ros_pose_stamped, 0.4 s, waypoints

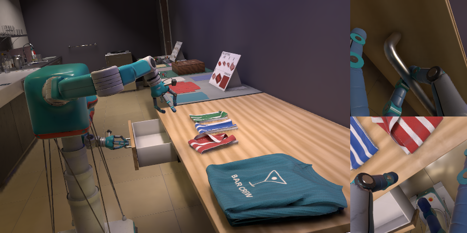R 492 -247 995, 37 6 -93, -92 -13 -37, 43, tips 0 -28 123, 93 0 111, 0 28 123, -95 0 110. L 268 200 694, 98 0 -21, 20 27 94, 0, tips 0 7 123, 75 0 122, 0 1 123, -76 0 122. Base. Camera 323 -1601 1357, 13 95 -29, 98 -17 -11
right_pose: {position: {x: 0.4918, y: -0.2474, z: 0.9946}, orientation: {x: -0.741, y: 0.645, z: -0.121, w: 0.146}}
right_gripper: {position: 0.0431}
right_thumb: {thumb_x: 0.0000, thumb_y: -0.0281, thumb_z: 0.1233}
right_index: {index_x: 0.0931, index_y: 0.0000, index_z: 0.1113}
right_middle: {middle_x: 0.0000, middle_y: 0.0284, middle_z: 0.1232}
right_ring: {ring_x: -0.0950, ring_y: 0.0000, ring_z: 0.1097}
left_pose: {position: {x: 0.2682, y: 0.2000, z: 0.6942}, orientation: {x: 0.471, y: 0.618, z: 0.381, w: 0.501}}
left_gripper: {position: 0.0000}
left_thumb: {thumb_x: 0.0000, thumb_y: 0.0070, thumb_z: 0.1226}
left_index: {index_x: 0.0752, index_y: 0.0000, index_z: 0.1220}
left_middle: {middle_x: 0.0000, middle_y: 0.0012, middle_z: 0.1231}
left_ring: {ring_x: -0.0756, ring_y: 0.0000, ring_z: 0.1220}
base: {forward: 0.0000, left: 0.0000, turn_left: 0.000}

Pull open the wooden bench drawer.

right_pose: {position: {x: 0.4918, y: -0.2472, z: 0.9946}, orientation: {x: -0.741, y: 0.645, z: -0.121, w: 0.146}}
right_gripper: {position: 0.0433}
right_thumb: {thumb_x: 0.0000, thumb_y: -0.0275, thumb_z: 0.1233}
right_index: {index_x: 0.0964, index_y: 0.0000, index_z: 0.1081}
right_middle: {middle_x: 0.0000, middle_y: 0.0278, middle_z: 0.1232}
right_ring: {ring_x: -0.0968, ring_y: 0.0000, ring_z: 0.1079}
left_pose: {position: {x: 0.2264, y: 0.2000, z: 0.6920}, orientation: {x: 0.471, y: 0.619, z: 0.380, w: 0.500}}
left_thumb: {thumb_x: 0.0000, thumb_y: -0.0211, thumb_z: 0.0986}
left_index: {index_x: 0.0753, index_y: 0.0000, index_z: 0.1219}
left_middle: {middle_x: 0.0000, middle_y: 0.0382, middle_z: 0.0831}
left_ring: {ring_x: -0.0753, ring_y: 0.0000, ring_z: 0.1222}
